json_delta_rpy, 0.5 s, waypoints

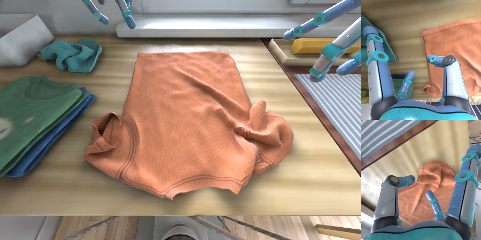R 311 -220 127, 0 1 -100, -31 95 1, 37, tips 0 -25 123, 95 0 109, 0 25 123, -93 0 111. L 523 153 127, -1 1 -100, 60 -80 -1, 38, tips 0 25 123, 93 0 112, 0 -26 123, -91 0 113. Base. Head 0 56. Camera 148 0 240, 56 0 -83, 0 -100 0

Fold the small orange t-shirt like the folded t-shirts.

{"right": {"position": {"x": -37.0, "y": 187.2, "z": -12.0}, "rotation": {"roll": 2.9, "pitch": 1.1, "yaw": -12.0}, "thumb": {"thumb_x": 0.0, "thumb_y": -0.1, "thumb_z": 0.0}, "index": {"index_x": 1.9, "index_y": 0.0, "index_z": -1.9}, "middle": {"middle_x": 0.0, "middle_y": 0.1, "middle_z": 0.0}, "ring": {"ring_x": -2.8, "ring_y": 0.0, "ring_z": -2.7}}, "left": {"position": {"x": 13.1, "y": -11.2, "z": -29.3}, "rotation": {"roll": -0.8, "pitch": -0.1, "yaw": -20.6}, "grip": 0.28, "thumb": {"thumb_x": 0.0, "thumb_y": -0.7, "thumb_z": -0.6}, "index": {"index_x": 3.6, "index_y": 0.0, "index_z": -3.5}, "middle": {"middle_x": 0.0, "middle_y": 2.4, "middle_z": -0.1}, "ring": {"ring_x": -4.5, "ring_y": 0.0, "ring_z": -3.5}}, "base": {"forward": -0.1, "left": 0.0, "turn_left": 0.0}}
